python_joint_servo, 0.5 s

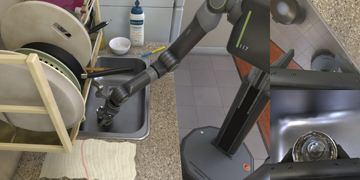R joints 22 20 59 -2 -60 47, 598 -449 45, 35 -35 -87, -71 -71 0, 79. L joints 47 11 66 13 -112 8, 641 234 246, 0 0 -100, 0 -100 0, 110. Torso joints 839. Camera 954 200 1021, -46 -51 -73, -74 67 0
right.servo_j([0.387, 0.343, 1.028, -0.040, -1.045, 0.827])
right.gripper.move(0.079)
left.servo_j([0.820, 0.185, 1.156, 0.220, -1.953, 0.133])
left.gripper.move(0.110)
torso.move(0.839)

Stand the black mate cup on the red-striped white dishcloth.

right.servo_j([0.347, 0.344, 1.252, -0.031, -1.226, 0.814])
right.gripper.move(0.060)
left.servo_j([0.818, 0.186, 1.159, 0.221, -1.955, 0.133])
